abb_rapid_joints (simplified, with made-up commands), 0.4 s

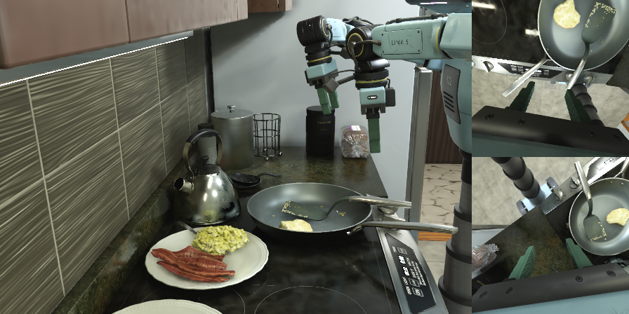R joints 106 14 -91 83 -61 96 -88, 408 -7 252, -24 5 -97, 35 94 -3, 60. L joints 137 61 -125 123 115 -90 49, 329 290 235, -10 3 -99, -10 -99 -2, 60. Torso joints 352. Camera 467 1276 517, 15 -94 -30, -99 -15 -4
T_ROB_R: MoveAbsJ [105.8,13.8,-91.1,83.2,-60.9,96.0,-88.3], v10, fine, tool0;
T_ROB_R: g_MoveTo 60.3;
T_ROB_L: MoveAbsJ [137.1,61.0,-125.0,123.2,115.2,-90.1,48.8], v10, fine, tool0;
T_ROB_L: g_MoveTo 60.0;
Set_torso [352.0];

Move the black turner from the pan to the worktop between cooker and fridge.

T_ROB_R: MoveAbsJ [101.4,16.1,-92.5,83.0,-56.3,93.1,-78.0], v80, fine, tool0;
T_ROB_L: MoveAbsJ [126.0,55.7,-123.4,135.3,110.1,-81.1,61.4], v300, fine, tool0;
